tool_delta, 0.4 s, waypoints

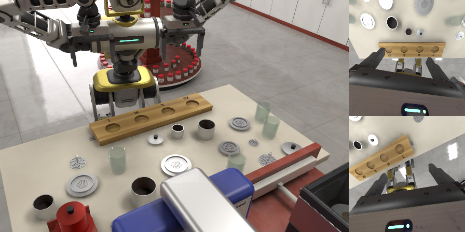R -245 445 923, 0 100 0, -95 0 -30, 110. L 40 412 931, 0 100 0, -95 0 -30, 110. Base. Camera 737, 2 58 81, 100 -4 0

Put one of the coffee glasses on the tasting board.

R500501500500500500500 L500500500500500500500 B506500601
